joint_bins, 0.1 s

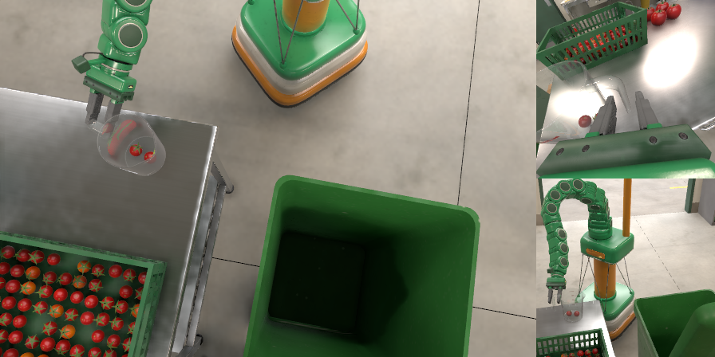R joints -24 13 30 29 -25 -9 142, 777 213 89, 75 44 -49, 47 -88 -6, 35. Camera 630 661 983, -10 -14 -98, -82 57 0

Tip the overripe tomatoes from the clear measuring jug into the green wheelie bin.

125 129 129 127 127 128 129 95
